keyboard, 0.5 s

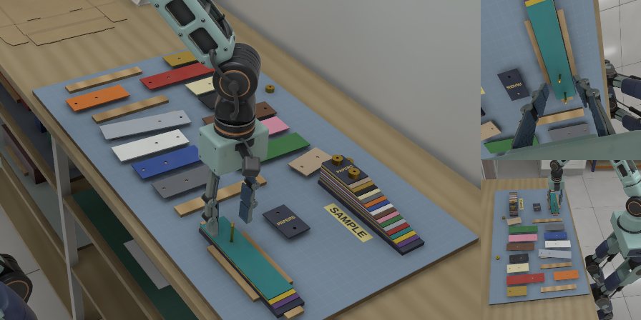R 26 819 935, 0 100 0, -83 0 -56, 55. Base. Camera 894, 3 60 80, 100 -5 0

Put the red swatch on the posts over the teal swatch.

> a29 r26 w96 e17
